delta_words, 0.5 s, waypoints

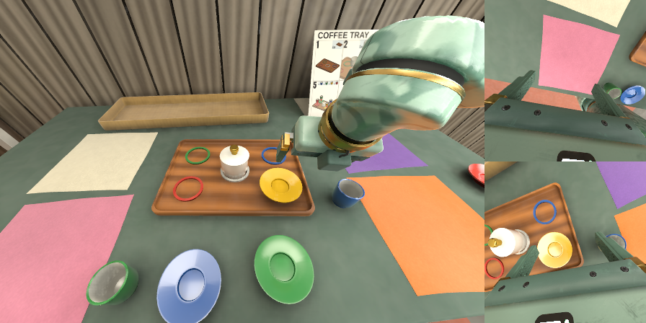R 139 238 238, 3 89 46, 99 2 -10, 110. L -417 169 89, 0 100 0, 99 0 10, 110. Base. Head -6 46. Camera 351, 0 72 70, 100 0 0

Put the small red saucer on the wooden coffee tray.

R right 112 down 1 away 5 tipnear 5 cw 16 tipleft 3 L right 0 tipaway 0 B500500500 E500500
